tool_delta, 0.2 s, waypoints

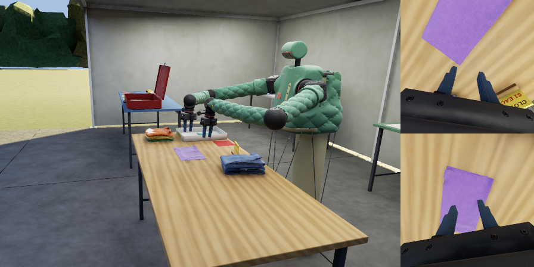R -75 499 1992, -5 100 -6, 73 8 68, 42. L 57 498 1848, -10 99 -3, 73 10 68, 42. Base. Camera 644, 1 25 97, 100 -3 0

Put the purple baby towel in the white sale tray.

R499478510496498485505 L509506508497499484505 B500500500
